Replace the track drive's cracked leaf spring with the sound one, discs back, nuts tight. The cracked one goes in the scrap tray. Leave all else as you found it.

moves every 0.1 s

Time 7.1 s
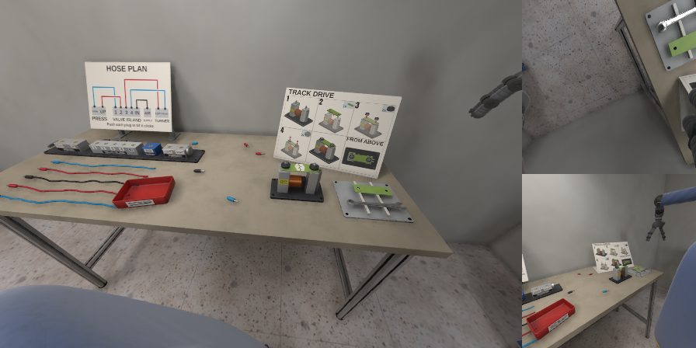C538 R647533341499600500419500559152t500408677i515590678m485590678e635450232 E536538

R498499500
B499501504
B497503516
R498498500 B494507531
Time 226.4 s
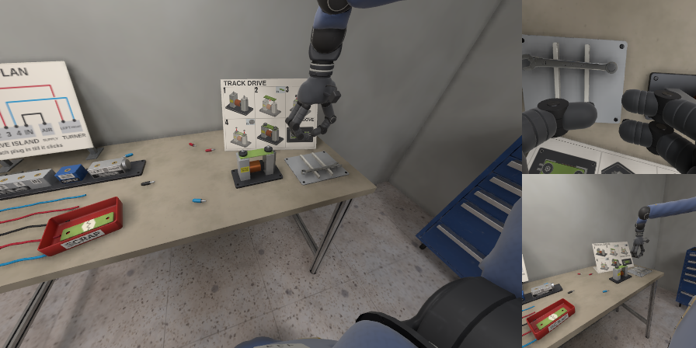C540 R540568379500600497407499462020t500478658i515520660m485520660e631467325 E486540

R524499499499456500500e514504488
R525501499499456500500e515505489
R525503498499457500500e516506490
R523507498500457500500e518513495
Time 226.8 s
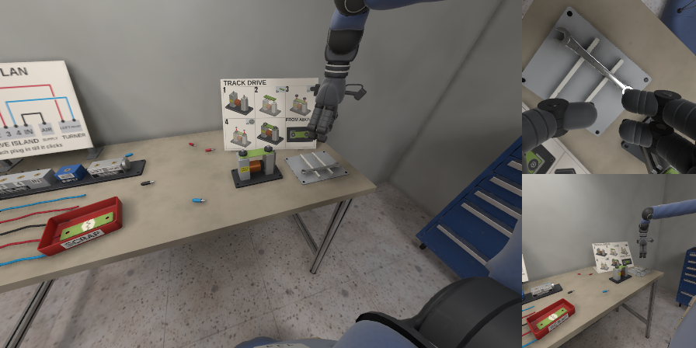C540 R550569379501600496448497415020t500478658i515520660m485520660e637468320 E486540

R520516498499456501500
R518524499499454501500
R512534500499454501500e509516506
R505543500499456501500e504516511
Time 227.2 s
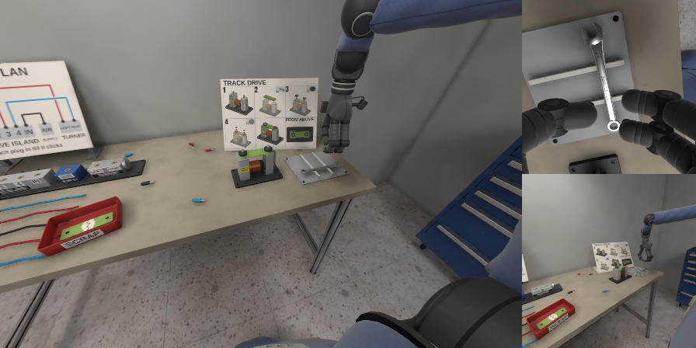C540 R557582379501600495512494401020t500478658i515520660m485520660e643475321 E486540

R500542499500470500500e502516514
R499534498500487500500e504516512
R499518498e504511506
R500506498
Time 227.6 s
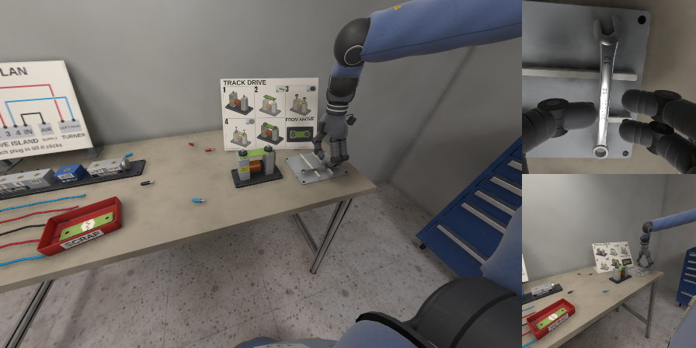C540 R557594379502600494531494405020t500478658i515520660m485520660e643480325 E486540

hold
R499498499
hold
hold
R499508500
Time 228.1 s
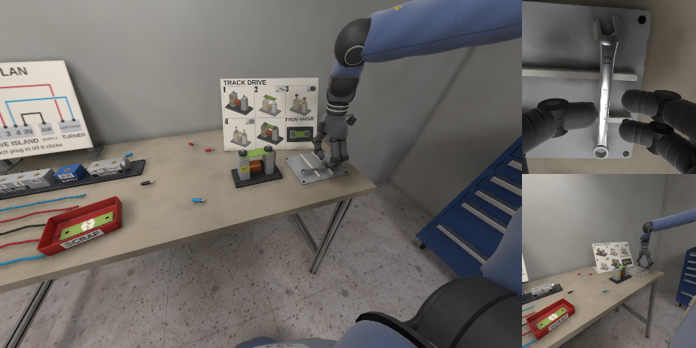C540 R557594379502600494530494405020t500478658i515520660m485520660e643480325 E486540

R500517501
R500521501
R500517500e506517509
R501509494t500502499i500498499m500499499
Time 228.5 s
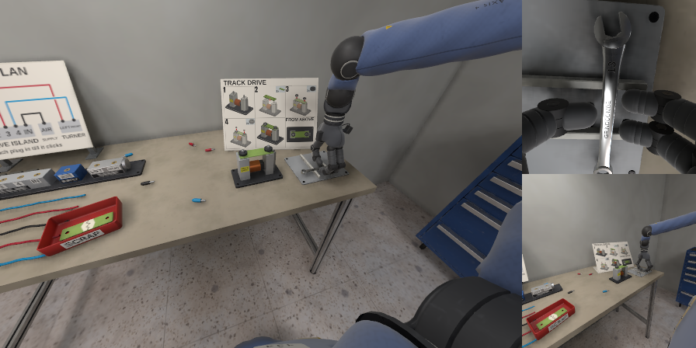C540 R557603380502600494530494405020t500478658i515520660m485520660e644485329 E486540

R502502490t500502500i500498500m500498500
R503499488t500502500i500499500m500499500
R503499488t500503500i500499500m500498500
R502500489t500503499i500498499m500498499
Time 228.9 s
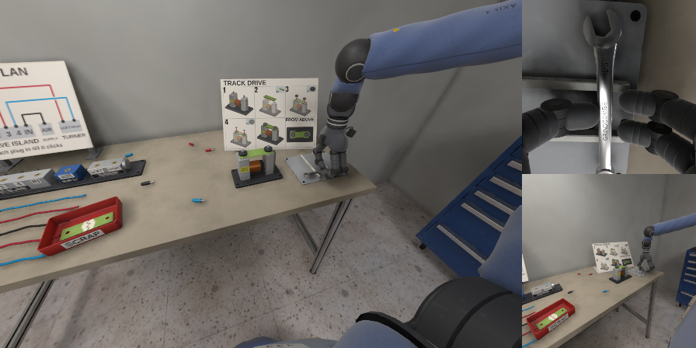C540 R559603375502600495530494405015t500481658i515518659m485519659e647487327 E486540

R502501490
R501505493t500498501i500502501m500500501
R500507496i500503503
R499506499t500497502i500505504
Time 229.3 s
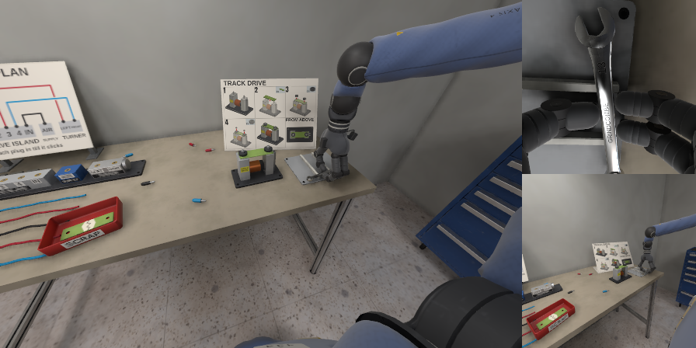C540 R559605373502600495530494405014t500480658i515514655m485518660e648489327 E486540

R499505499
Rt500500501
Rt500501500i500506507
Ri500507507
R499501499i500508508
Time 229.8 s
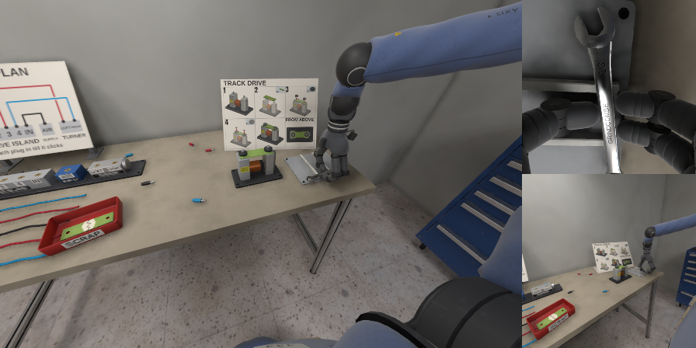C540 R559605373503600495530494405014t500480659i515514654m485518660e648489327 E486540

R499498499i500509509
R498497499i500510510
R497497498i500511510
R497500497i500511509
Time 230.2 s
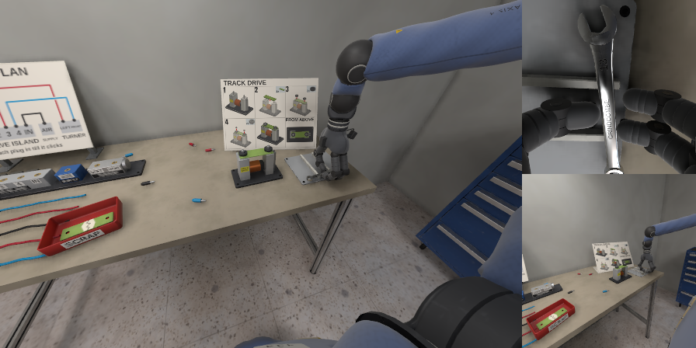C540 R559604373502600494530494405019t500480659i515524665m485518660e648488327 E486540

R497502498i500500499
R498504499i500494495e502502500
R498504499i500494495
R499502499
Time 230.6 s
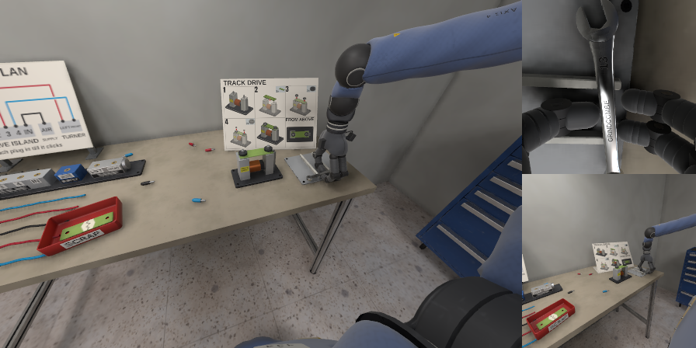C540 R558605373502600494530494405016t500480658i515520661m485518660e647488327 E486540

hold
hold
R500498498
R500497498t500502501i500495500m500495500
Rt500504500i500494500
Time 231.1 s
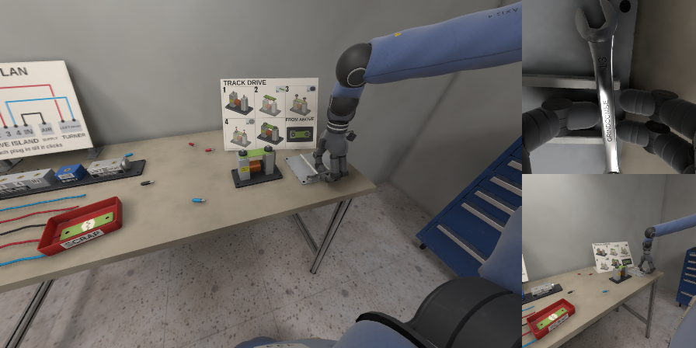C540 R558605373502600494530494405013t500481659i515517661m485517661e648488327 E486540

Rt500499500i500494500m500498500
Ri500498499m500501499
Rt500507496i500495497m500494497
Rt500516491i500490494m500488494
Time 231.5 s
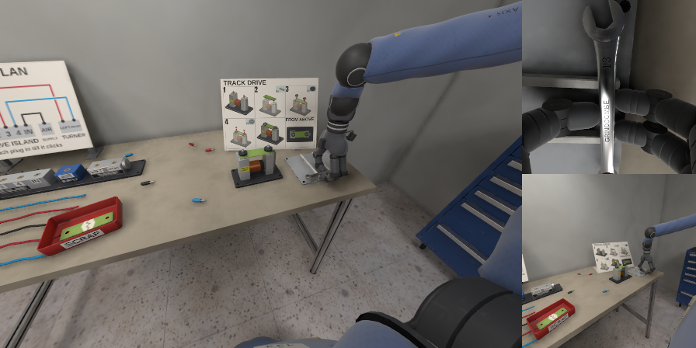C540 R558605373502600494530494405009t500482658i515513660m485514660e648488327 E486540

R499498499t500520488i500486492m500484492
Rt500517489i500486492
Rt500517490i500485492m500485492
Rm500485492
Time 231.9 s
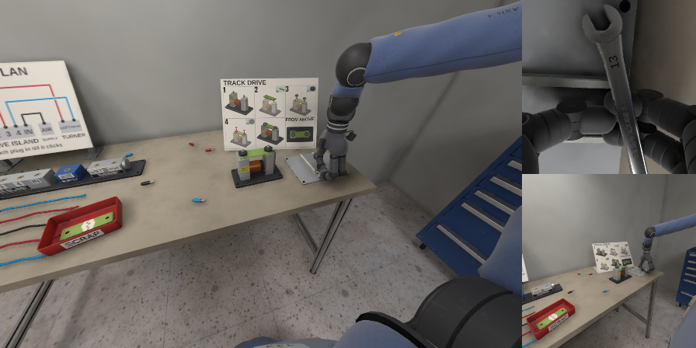C540 R558605373502600494530494405000t500494652i515505655m485504655e648488327 E486540

Rt500507498i500492498m500492498
Rt500509497i500491497m500491497
Rt500510496i500490496m500491496
Rt500511494i500489495m500490495
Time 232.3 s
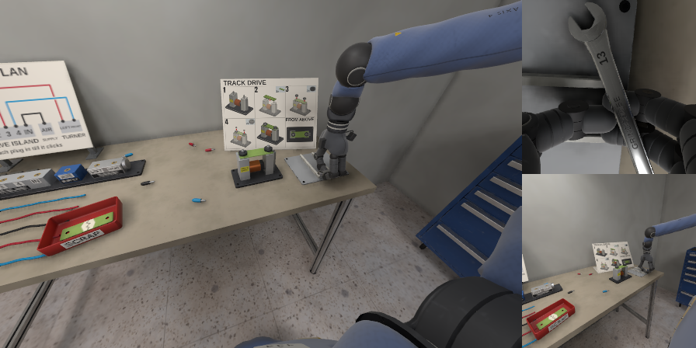C540 R558605373502600494530494405000t500495653i515504657m485504656e648488327 E486540

Rt500511494m500489495
Rt500511494i500489494
Rt500509495i500490495m500490496
R499498499t500506497i500494497m500494497
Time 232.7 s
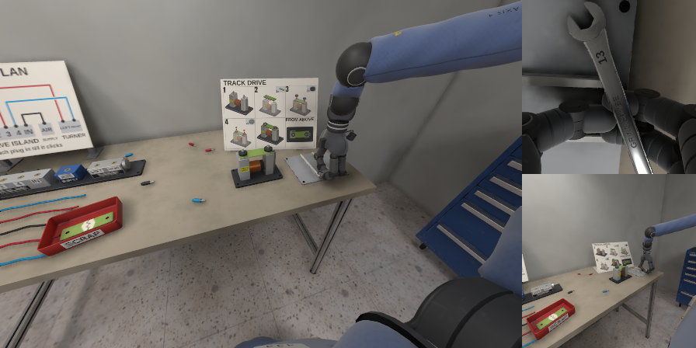C540 R558605373502600494530494405000t500495654i515503658m485503658e648488327 E486540

R499495499t500502500i500497499m500497499
R499495499t500498501i500501500m500501500
Rt500496502i500503501m500503501
Rt500496502m500503501
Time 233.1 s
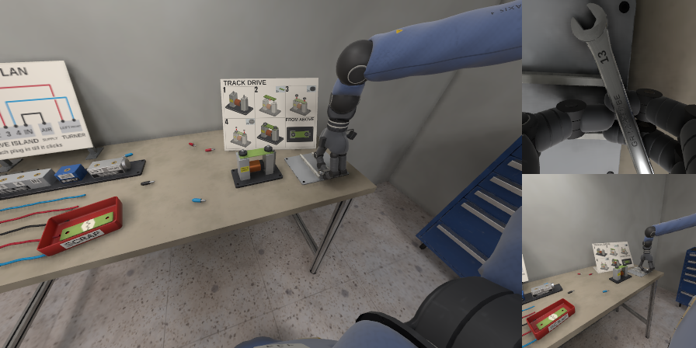C540 R558604373502600494530494405000t500493656i515506659m485506659e648488327 E486540

hold
hold
Rt500502499i500498499m500498499
R499496499t500509495i500492496m500492496
